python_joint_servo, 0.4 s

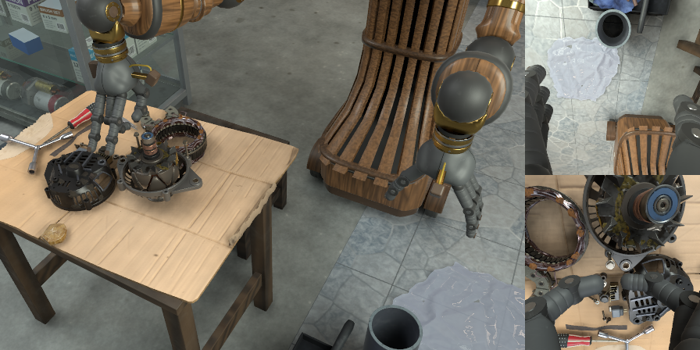R joints 45 14 61 17 -105 -11, 684 -344 627, 5 11 -99, 99 11 7, 15, tips 0 -18 129, 23 103 129, 0 15 130, -23 98 133. L joints 26 0 88 0 -114 90, 579 237 577, 0 0 -100, 0 -100 0, 126, tips 0 76 145, 23 -74 147, 0 -74 147, -23 -74 147. Torso joints 497. Camera 1271 288 1242, -64 -37 -68, -48 88 -2
right.servo_j([0.790, 0.245, 1.073, 0.302, -1.830, -0.201])
right.gripper.move(0.015)
right.move_thumb(0.000, -0.018, 0.129)
right.move_index(0.023, 0.103, 0.129)
right.move_middle(0.000, 0.015, 0.130)
right.move_ring(-0.023, 0.098, 0.133)
left.servo_j([0.451, 0.000, 1.539, 0.000, -1.990, 1.571])
left.gripper.move(0.126)
left.move_thumb(0.000, 0.076, 0.145)
left.move_index(0.023, -0.074, 0.147)
left.move_middle(0.000, -0.074, 0.147)
left.move_ring(-0.023, -0.074, 0.147)
torso.move(0.497)

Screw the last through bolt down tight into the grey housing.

right.servo_j([0.777, 0.236, 1.050, 0.294, -1.794, -0.205])
right.move_thumb(0.000, -0.017, 0.128)
right.move_middle(0.000, 0.016, 0.130)
right.move_ring(-0.023, 0.102, 0.129)
